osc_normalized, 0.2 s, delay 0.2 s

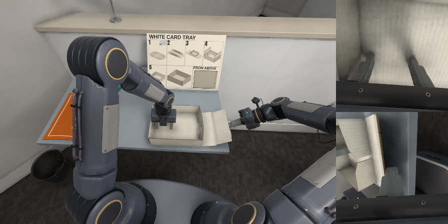R 479 -204 45, -10 73 -67, 10 -67 -74, 0. L 435 104 15, 0 0 -100, 14 -99 0, 60. Base. Camera 43 12 694, 58 11 -81, 18 -98 0

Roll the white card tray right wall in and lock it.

[-0.013, 0.079, 0.114, -0.037, -0.011, 0.001, 1.00, 0.000, 0.000, 0.000, 0.000, 0.000, 0.000, -0.08, 0.000, 0.000, 0.000]
